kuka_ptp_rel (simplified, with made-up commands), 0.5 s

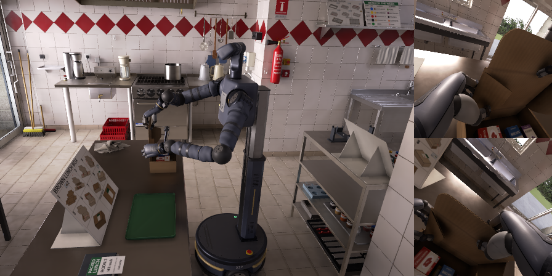R joints 67 18 -66 103 33 -97 68, 560 -9 1115, 3 0 -100, 100 1 3, 0, tips 15 41 122, 20 54 123, 6 53 125, -13 53 120, -28 53 109. L joints 36 49 -58 101 61 -20 61, 556 90 1016, 3 -83 -56, -100 -1 -3, 16, tips 16 -33 123, 21 -62 125, 4 -66 124, -13 -63 121, -27 -64 109. Torso joints 829. Base. Camera 497 1674 1740, -16 -91 -38, -99 16 3

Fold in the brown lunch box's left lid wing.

R: PTP_REL {A1 -0.01, A2 0.04, A3 0.01, A4 0.05, A5 0.00, A6 -0.01, A7 0.01}
R: SET_thumb({thumb_x 0.6, thumb_y -1.0, thumb_z 1.0})
R: SET_little({little_x -0.4, little_y -1.3, little_z -0.6})
L: PTP_REL {A1 0.47, A2 -0.22, A3 -0.27, A4 -0.52, A5 0.62, A6 0.03, A7 -0.50}
L: GRIP(0.0)
L: SET_thumb({thumb_x -0.7, thumb_y -8.5, thumb_z -2.1})
L: SET_index({index_x -0.9, index_y 7.7, index_z -2.4})
L: SET_middle({middle_x 0.0, middle_y 5.4, middle_z -0.9})
L: SET_ring({ring_x 0.8, ring_y 2.2, ring_z -1.4})
L: SET_little({little_x 0.1, little_y 3.4, little_z 0.0})
